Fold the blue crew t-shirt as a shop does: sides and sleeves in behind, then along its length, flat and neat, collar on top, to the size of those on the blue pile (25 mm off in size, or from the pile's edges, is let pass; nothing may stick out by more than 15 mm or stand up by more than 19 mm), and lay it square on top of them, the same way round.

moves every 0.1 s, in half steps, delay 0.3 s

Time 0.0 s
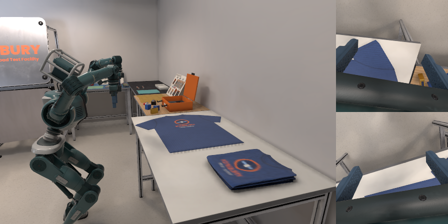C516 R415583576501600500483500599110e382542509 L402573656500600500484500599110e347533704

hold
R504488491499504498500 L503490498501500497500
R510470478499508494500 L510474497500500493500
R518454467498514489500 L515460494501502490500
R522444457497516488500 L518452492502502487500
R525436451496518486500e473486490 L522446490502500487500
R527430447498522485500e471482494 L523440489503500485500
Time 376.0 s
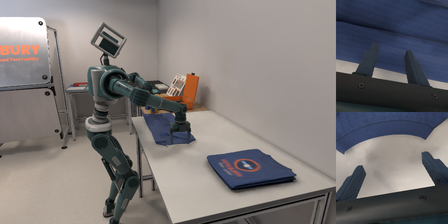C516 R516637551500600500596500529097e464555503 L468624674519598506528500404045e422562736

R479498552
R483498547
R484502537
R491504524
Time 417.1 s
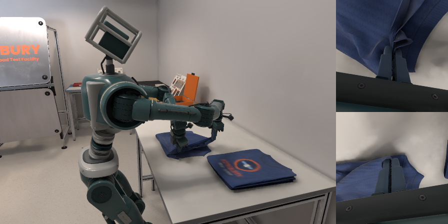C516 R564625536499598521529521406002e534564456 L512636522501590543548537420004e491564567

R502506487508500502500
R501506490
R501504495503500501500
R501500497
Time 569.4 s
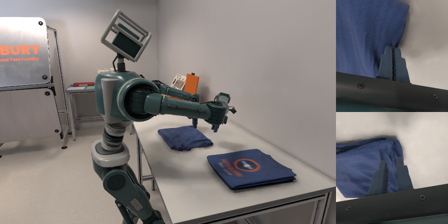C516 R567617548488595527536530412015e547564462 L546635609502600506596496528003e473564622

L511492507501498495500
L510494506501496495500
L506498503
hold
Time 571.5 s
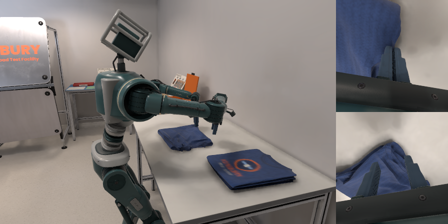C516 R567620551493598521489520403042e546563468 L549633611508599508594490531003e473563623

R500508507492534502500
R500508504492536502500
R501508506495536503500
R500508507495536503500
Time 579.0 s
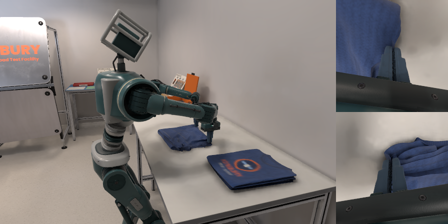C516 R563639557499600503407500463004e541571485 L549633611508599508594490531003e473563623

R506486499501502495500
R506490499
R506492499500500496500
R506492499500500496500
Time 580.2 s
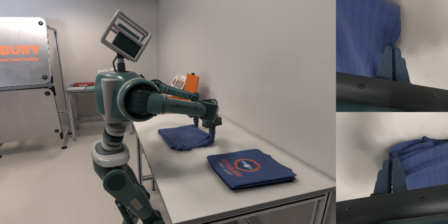C516 R567632556509600503406509466004e543567483 L549633611508599508594490531003e473563623

hold
R500500500499500498500 L500498500
R502498499 L501496502502500499500
R503494498498502497500 L501494502503500498500
R503492498497502495500 L501494502503498498500
R503494498497500495500 L501494502503498498500
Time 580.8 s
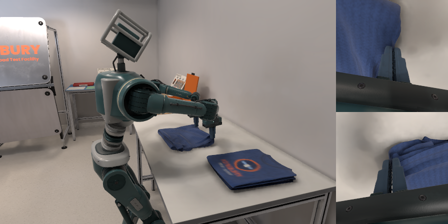C516 R567632556510599502407510466004e543566483 L549633611508599508595490531003e473563623

R503494498495500496500 L501494502503498498500
R503492498495502496500 L501492502505500497500
R503492498497502495500 L502492503505500497500
R503494498497500495500 L501494502
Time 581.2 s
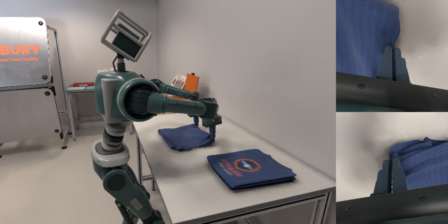C516 R568631556513599500407512466004e543565484 L549631611510599511594487532003e472562623

L501496502502498499500
hold
R502500499 L500500500
hold
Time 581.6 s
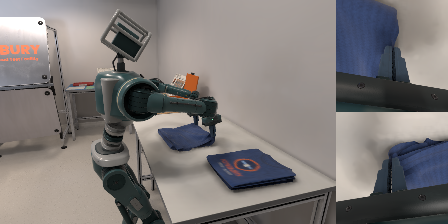C516 R569629556517599497407515466004e543564484 L549630612511598513594485532003e472561624

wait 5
R498502501499500503500 L500502500499500503500
R498506501499502505500 L500506500497500506500
R498510501499502510500 L500510500496500509500
R498512501498500513500 L500510500494500510500
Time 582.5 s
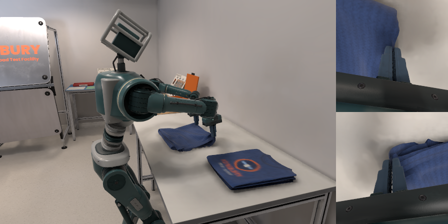C516 R569629556517599497407515466004e543564484 L549630612511598514593485532003e472561624

R498512501496500514500 L500510500494498513500
R498514501496500514500 L498512501494498513500
R498516501499500514500 L500514500494500513500
R498516501497500515500 L498514501495500515500
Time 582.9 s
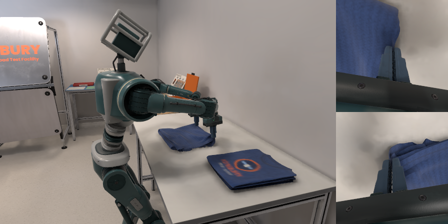C516 R569631556510599496406508467004e542565486 L549631612505599511594492532003e474562621

R498514501497500515500 L500514500495500515500
R497514502499500514500 L498512501494500513500
R497514502499500514500 L498512501494498513500
R498512501498502513500 L500510500495498512500
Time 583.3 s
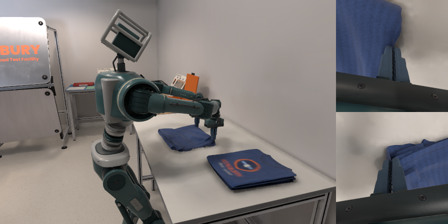C516 R568635556497600493406495467004e539568492 L549635612493600506594505533003e480564615

R498510501499502510500 L499508498496500509500
R500508500500500507500 L499506498497500506500
R500504500 L500504500
R500502500498500501500
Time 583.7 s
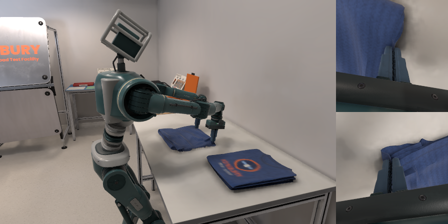C516 R568637556487599492406486468004e536569497 L549637612485599501593514534003e484566610

R500500500
hold
hold
hold
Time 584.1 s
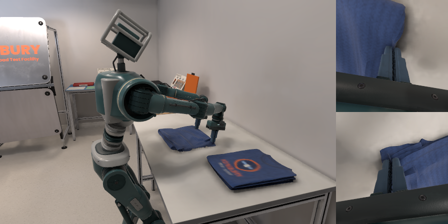C516 R567638556484598492407482468004e534569500 L549638612482598500593517533003e486567607

R501494502 L498494501
R501488502 L498490501498500501500
R499488503 L499488503
R499490503 L499490503
R498494504 L499492503
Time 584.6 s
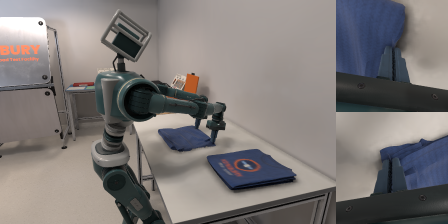C516 R567638556484598492407482468004e534569500 L549637612482598500593517533003e486566607

R498496504 L499494505
R497498506 L497498506
R497500506 L497500506
R495500507 L496502509
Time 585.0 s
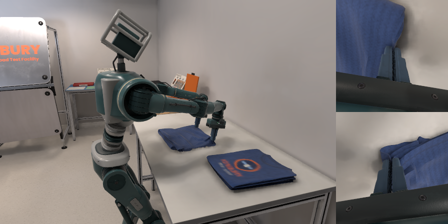C516 R567636557484598492407482468004e534568500 L549635613482598499593518533003e485565608

R495502507 L497502511
R495502507 L496502509
R497504506 L497502506
R498504504 L498504504
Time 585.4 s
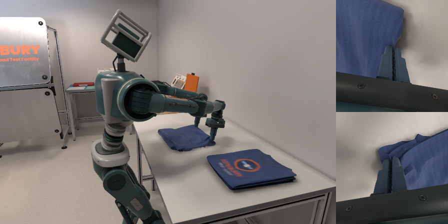C516 R566635558484598492407482468004e533568502 L548635614482598499593518533003e485565609

R497504502 L498504501
R498506501 L498506501
R500508500 L498508501
R500510500 L500510500
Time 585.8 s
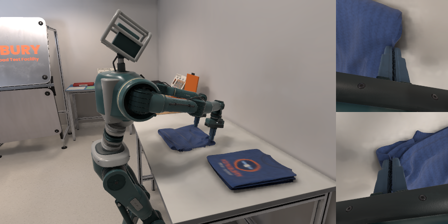C516 R566636560484598492407482468004e532568503 L547636616482598499593518533003e485565609

R500508500 L500508500
R500506500 L500506500
hold
hold
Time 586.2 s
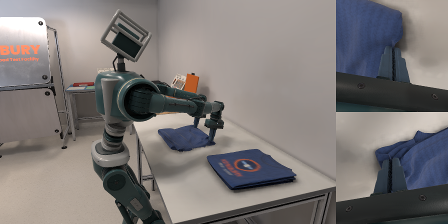C516 R565638560484598492407482468004e531569504 L547637616482598499593518533003e485566609

hold
hold
L500500500500500500514
hold
hold
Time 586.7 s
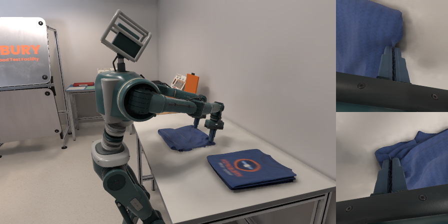C516 R565638560484598492407482468004e531569504 L547638616482598499593518533003e485567609

hold
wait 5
L500496500502502499500
L500490500501504497500
L500484500501506495500
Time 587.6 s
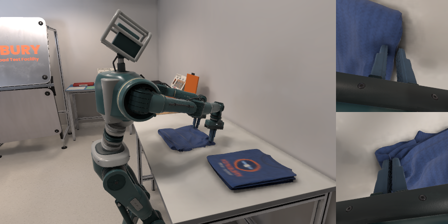C516 R565638560484598492407482468004e531569504 L547638616482598499593518533017e485567609

L503478501502506492500
L502474499501508490500
L500470500500512488500
L501472502501512490500
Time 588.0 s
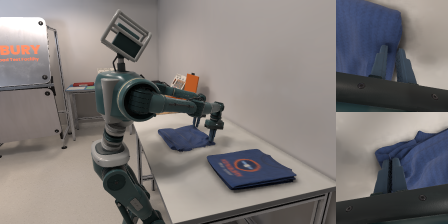C516 R565638560484598492407482468004e531569504 L547635616485599501595513530017e482565613

L501474502500512493500
R500500500 L502478499500514496500
L499482498501514497500
L498484497501514497500
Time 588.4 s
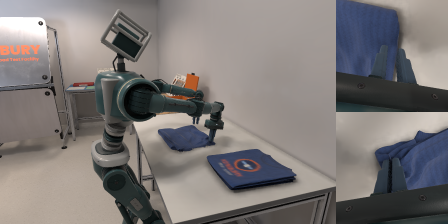C516 R565638560484598492407482468004e531569504 L548629616492600503597507523017e478562618

L498484497501514497500
L497484495501516497500
L494484494501516497500e493484511
L494484494499518498500
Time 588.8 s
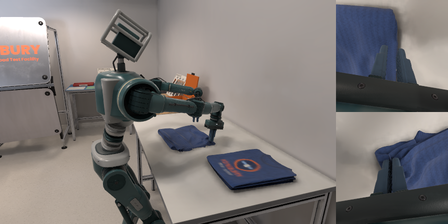C516 R565638560484598492407482468004e531569504 L547625615496600504599504512017e476560620

L495484491499518498500
L494486490499520498500
L492486491502520499500
L491486489502522499500
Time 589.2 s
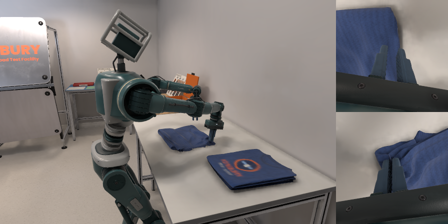C516 R565638560484598492407482468004e531569504 L546622614498600505600502499017e474557623

L490486487500522500500
L489486485500522500500
L488486484500524500500
L486488485500526500500
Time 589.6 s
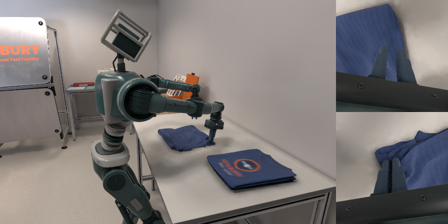C516 R565638560484598492407482468004e531569504 L544619612500600506599501483017e472555625

L486490485500526500500
L485490483500526500500
L486490480500528500500
L486490480500528500500
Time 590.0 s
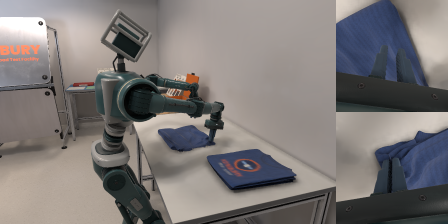C516 R565638560484598492407482468004e531569504 L542616608502600506594501465017e470554626

L484490481501528502500
L483492480501530502500
L482494478501532502500
L481494476501532502500
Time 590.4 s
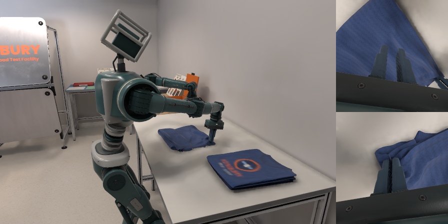C516 R565638560484598492407482468004e531569504 L539613604503600506584501446017e468553628

L482494478501532502500
L486496485501522502500
hold
hold
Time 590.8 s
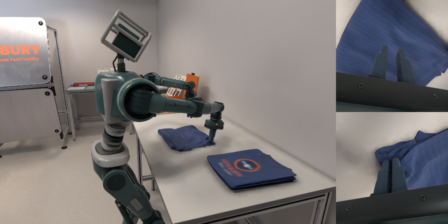C516 R565638560484598492407482468004e531569504 L535612599503600506569502428017e466552629

hold
L499502494500504500523
L496504486500510500500
L494504482501514502500
L492504479501516502500
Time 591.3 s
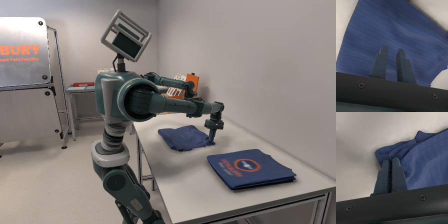C516 R565638560484598492407482468004e531569504 L534611598503600507564503423017e465551630

L491504477500518500500
L490504476498520501500
L492506475499522503500
L492506470501524502500
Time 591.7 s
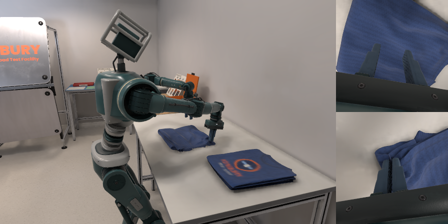C516 R565638560484598492407482468004e531569504 L532612595503600507557504418040e466552629

L489506469501526502500
L488506468501526502500
L489506465501528502500
L489506465501528502500
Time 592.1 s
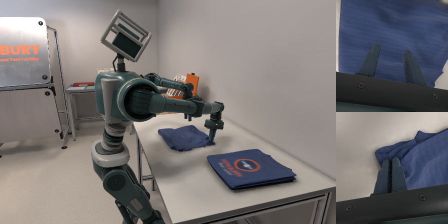C516 R565638560484598492407482468004e531569504 L530613589503600506542504409040e467552628

L488508463501528502500
L488508463501530502500e513498490
L487508461499532503500e513494490
L487506461499532503500e513496490
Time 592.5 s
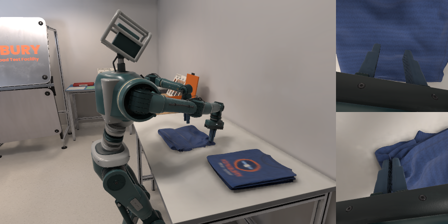C516 R565638560484598492407482468004e531569504 L528615582504600507522506403040e469553627

L486508460501532502500e517500485
L487508461501532502500e515502486
L486506460501532502500e515504486
L486508460501532502500
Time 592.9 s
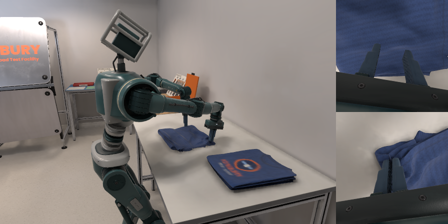C516 R565638560484598492407482468004e531569504 L525616573504600506499506400040e472552624

L486508460502534503500
L487508461502532503500
L486508460501532502500
L487508461499532503500
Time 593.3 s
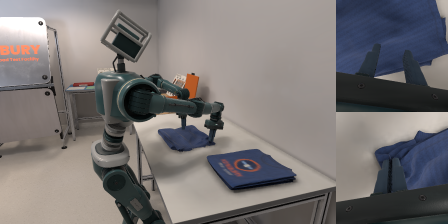C516 R565638560484598492407482468004e531569504 L522618565504600506475507403040e476553621

L487508461499530503500
L487508461501530502500
L488506463501530502500
L489506465501530502500
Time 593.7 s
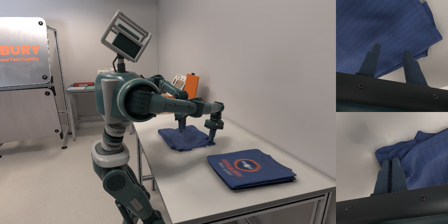C516 R565638560484598492407482468004e532569504 L519620556503600506452507413040e480554617

L489506465501528502500
L488506468501526502500
L489506469501524502500
L489506469501524502500
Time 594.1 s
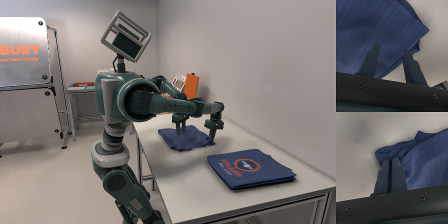C516 R565638560484598492407482468004e532569504 L516622547503600507431507428040e485555611

L490506471499522503500
L492506475498520501500
L492504479500518500500
L492504479501518502500
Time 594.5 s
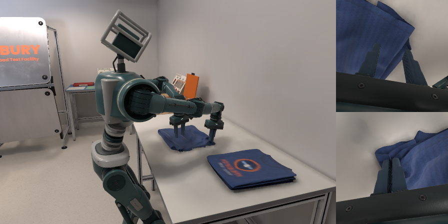C516 R565638560484598492407482468004e531569504 L514623541503600507420507440040e488555607

L493504481501516502500
L494502485500512500500
L498500492500506500500
L499500498
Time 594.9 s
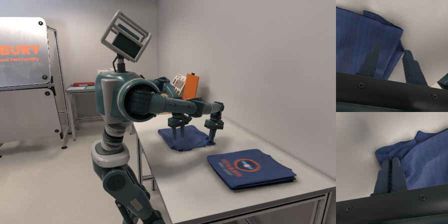C516 R565638560484598492407482468004e532569504 L512624536503600506412506452040e490556603

hold
L500500500
L500502500
L500508500
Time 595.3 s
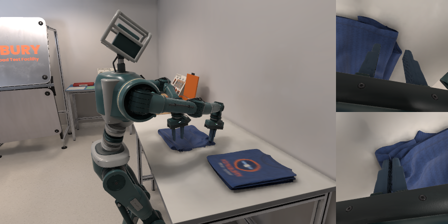C516 R565638560484598492407482468004e532569504 L511624534503600506410506458040e491556602

L502516499498502501500
L501524497
L500528500499502503500
L500532500498502504500
L501532497
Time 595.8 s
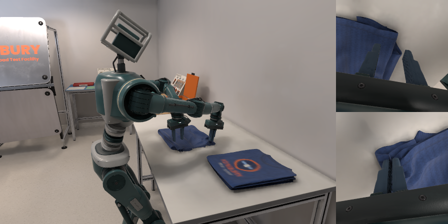C516 R565638560484598492407482468004e532569504 L512626534503600506409505458040e491557602

L501532497497500502500
L499530498
L500526500499502503500
L500518500499502503500
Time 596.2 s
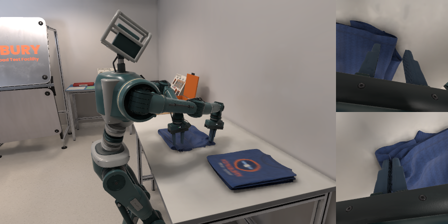C516 R565638560484598492407482468004e532569504 L512633533501600504409503459040e490562601

L500510500
L500504500
hold
hold
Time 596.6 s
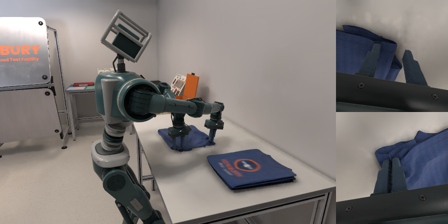C516 R565638560484598492407482468004e532569504 L512638533499600503408500460040e490565601

hold
L500506500500500500497
L502512499
L502514499
L502510499500500500497
L501506502
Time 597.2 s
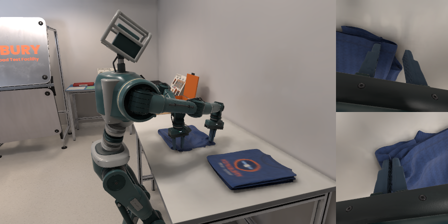C516 R565638560484598492407482468004e532569504 L512639533499600503409500460037e490566601

L501502502500500500497
L504500502
L505500501500500500497
hold
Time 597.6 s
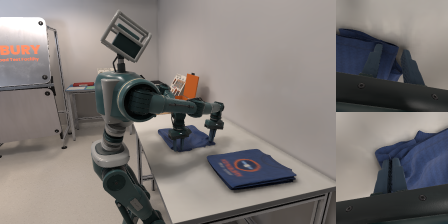C516 R565638560484598492407482468004e532569504 L512641533499600503409500460031e490566600

L503500501500500500497
L504500502
L505500501500500500497
L505500501
